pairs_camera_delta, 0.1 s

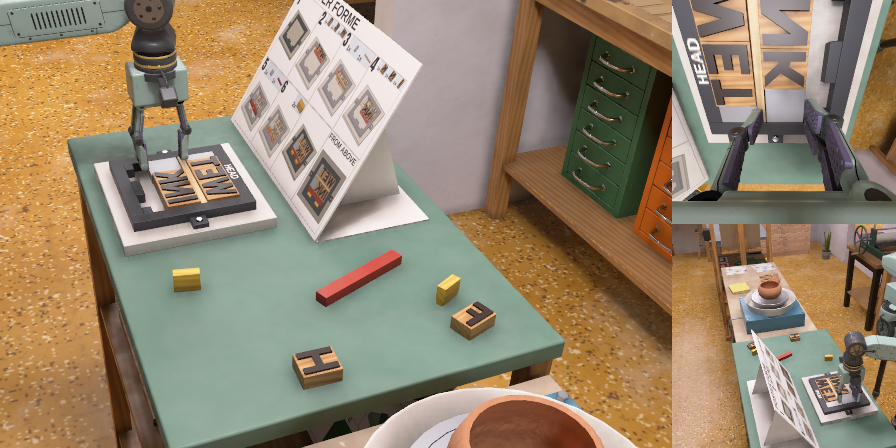R -277 -116 1342, -5 83 55, -92 18 -35, 53. Base. Camera 713, 4 -83 -55

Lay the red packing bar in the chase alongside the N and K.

position x=+5 y=-13 z=-13 rotation rx=+0.1 ry=-1.2 rz=-0.8 | base forward=+0 left=+0 turn_left=+0.0
